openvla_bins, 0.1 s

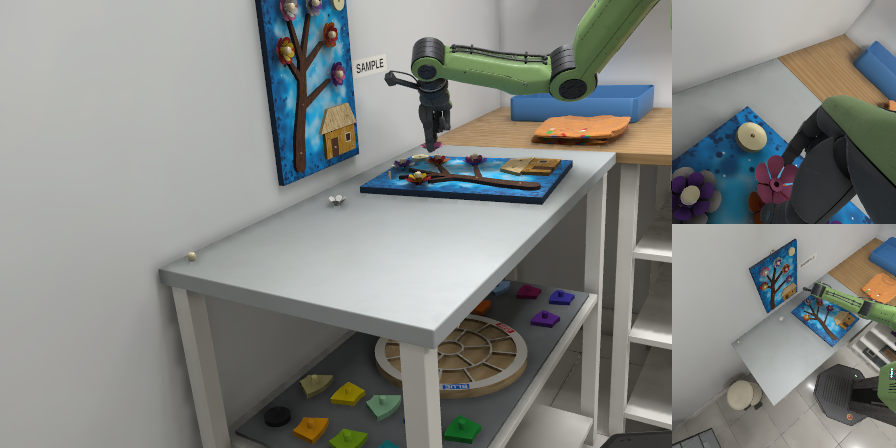R 219 -183 1457, 8 95 31, 30 -32 90, 25, tips 15 18 124, 16 73 125, 6 44 71, -10 40 64. Base. Camera 379, -10 -94 -32

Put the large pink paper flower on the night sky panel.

128 128 128 128 128 128 58 128 128 128 128 128 128 128 128 128 128 128 128 128 128 138
